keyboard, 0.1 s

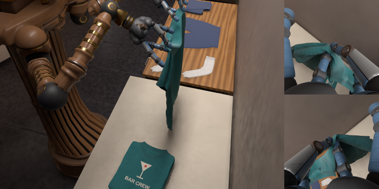R 109 612 890, 85 50 -17, -47 86 18, 0, tips 0 -7 182, 116 0 177, 7 6 182, -116 0 177. L 210 611 1222, 81 49 -32, 49 -87 -10, 0, tips 0 8 181, 116 0 177, 1 -8 183, -116 0 177. Base. Camera 2131, 0 72 70, 100 0 0

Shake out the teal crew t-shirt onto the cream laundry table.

-
